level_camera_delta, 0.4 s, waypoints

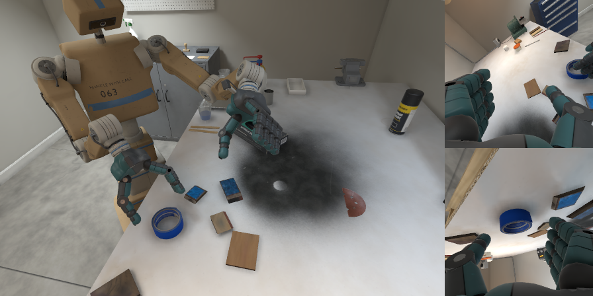R -229 573 489, 52 72 -46, 78 -19 60, 126, tips 0 -77 181, 43 74 183, 14 74 183, -14 74 183, -43 74 183. L 42 411 540, -13 43 -89, -78 51 36, 119, tips 0 74 181, 43 -71 184, 14 -71 184, -14 -71 184, -43 -71 184. Camera 660, -3 61 79, 100 5 0

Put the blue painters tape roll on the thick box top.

R521523470500500500487t500506500i500492500m500492500r500492500l500492500 L500501499500500500501t500501500i500500500m500500500r500500500l500500500
